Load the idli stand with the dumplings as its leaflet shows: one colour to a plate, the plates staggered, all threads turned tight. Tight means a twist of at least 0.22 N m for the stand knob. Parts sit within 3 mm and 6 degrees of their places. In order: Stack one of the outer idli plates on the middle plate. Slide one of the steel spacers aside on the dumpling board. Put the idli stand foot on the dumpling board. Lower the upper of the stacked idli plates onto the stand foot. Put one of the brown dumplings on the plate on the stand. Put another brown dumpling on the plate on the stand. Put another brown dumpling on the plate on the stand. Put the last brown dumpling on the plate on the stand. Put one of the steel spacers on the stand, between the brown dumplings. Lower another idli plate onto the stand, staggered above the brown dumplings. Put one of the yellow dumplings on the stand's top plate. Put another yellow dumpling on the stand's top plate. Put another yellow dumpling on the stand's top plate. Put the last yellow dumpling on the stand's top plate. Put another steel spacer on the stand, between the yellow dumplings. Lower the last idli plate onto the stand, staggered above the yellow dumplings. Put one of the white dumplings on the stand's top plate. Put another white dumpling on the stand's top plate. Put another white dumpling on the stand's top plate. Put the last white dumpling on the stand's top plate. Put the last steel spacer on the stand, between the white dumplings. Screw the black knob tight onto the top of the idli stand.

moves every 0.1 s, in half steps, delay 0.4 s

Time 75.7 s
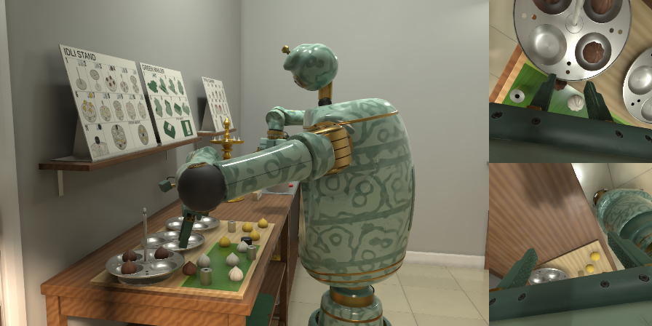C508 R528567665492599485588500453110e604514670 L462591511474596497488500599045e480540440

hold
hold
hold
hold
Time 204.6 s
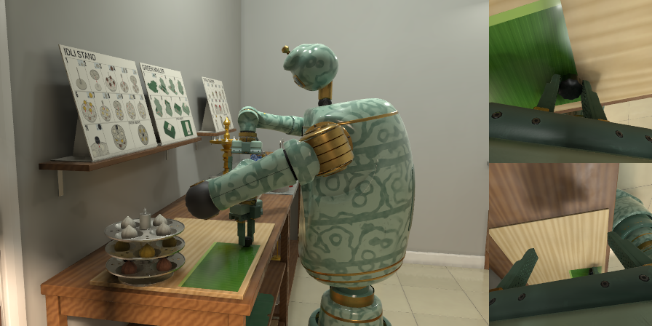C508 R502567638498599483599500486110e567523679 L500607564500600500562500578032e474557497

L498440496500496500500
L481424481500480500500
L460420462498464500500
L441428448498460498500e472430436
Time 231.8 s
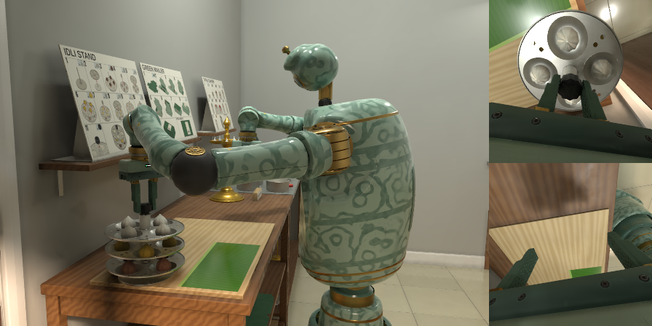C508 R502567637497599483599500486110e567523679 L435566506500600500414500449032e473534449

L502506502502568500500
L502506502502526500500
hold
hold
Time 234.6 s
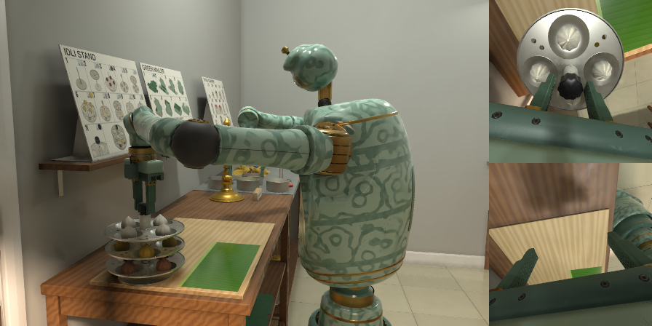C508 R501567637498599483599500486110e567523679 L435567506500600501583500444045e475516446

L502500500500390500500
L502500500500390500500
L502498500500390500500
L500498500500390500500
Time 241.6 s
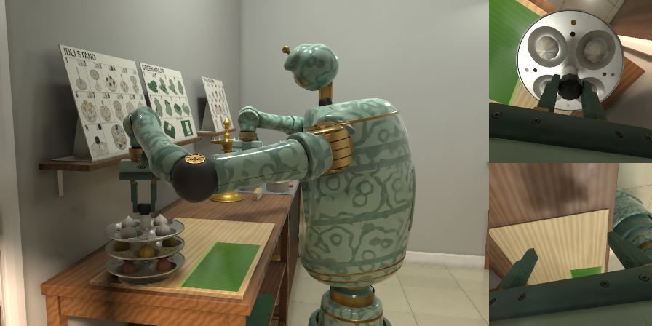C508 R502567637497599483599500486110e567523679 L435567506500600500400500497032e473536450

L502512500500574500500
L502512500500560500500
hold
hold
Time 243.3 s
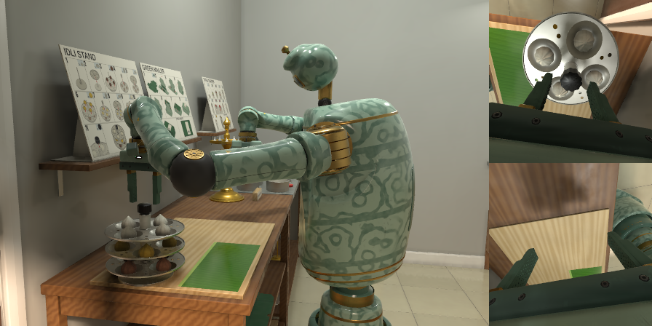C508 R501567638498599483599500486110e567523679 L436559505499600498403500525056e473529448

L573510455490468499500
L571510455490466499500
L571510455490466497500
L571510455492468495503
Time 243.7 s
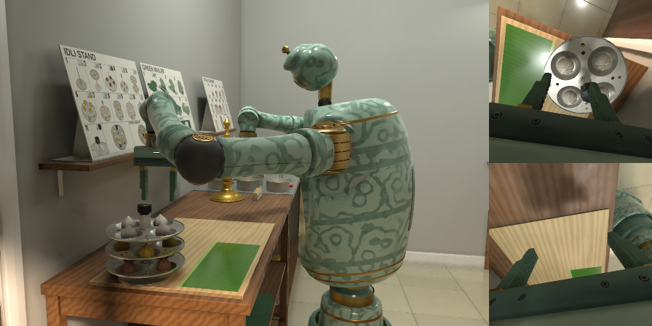C508 R502567637498599483599500486110e567523679 L449558497499600492400499501058e479522437

L568510460492470497500
L558508466492474497500
L535504480494484496500
L511500491498494498500
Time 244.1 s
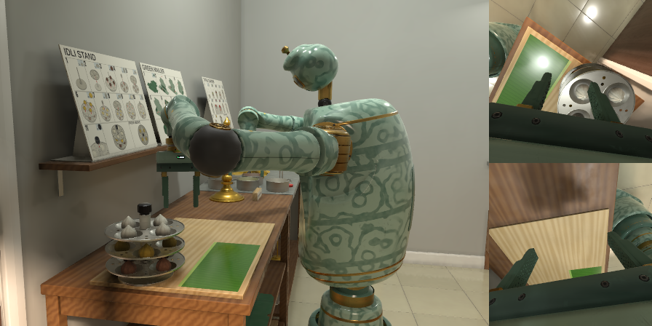C508 R502567637498599483599500486110e567523679 L464560488503599485403499477059e487518428

L502500500
hold
hold
hold
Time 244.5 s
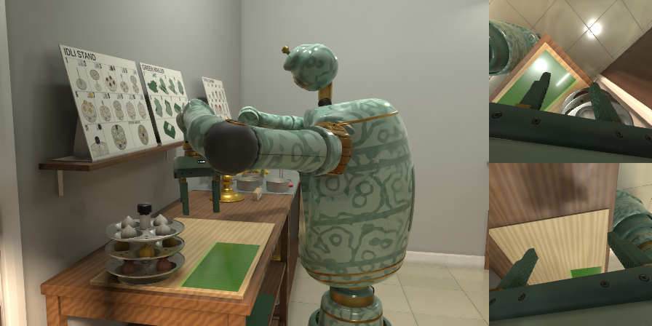C508 R502567637497599483599500486110e567523679 L474562482507598482407500463061e492517424

hold
hold
hold
hold
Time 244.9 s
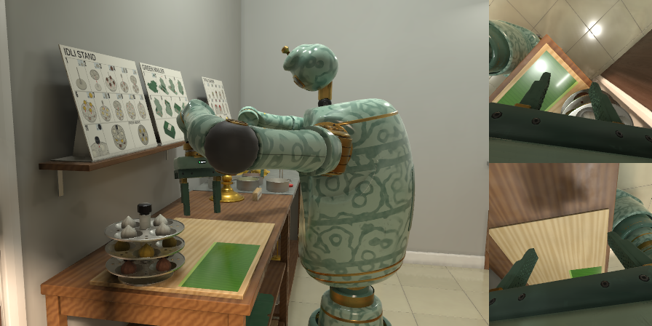C508 R502567637498599483599500486110e567523679 L474562482507598482407500463061e491517424

hold
hold
hold
hold
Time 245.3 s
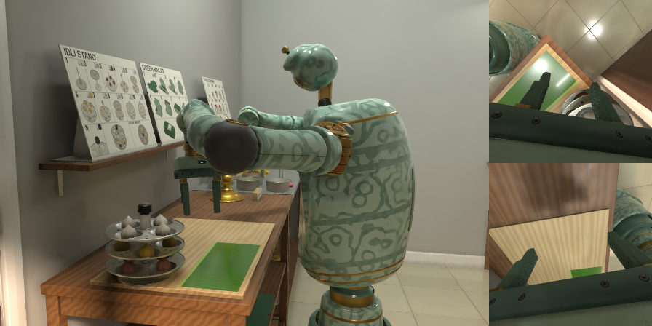C508 R502567637498599483599500486110e567523679 L474562482507598482407500463061e491517424

hold
hold
hold
hold
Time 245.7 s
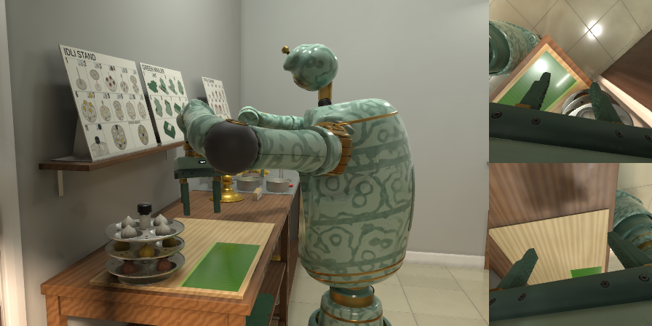C508 R502567637498599483599500486110e567523679 L474562482507598482407500463061e491517424

done
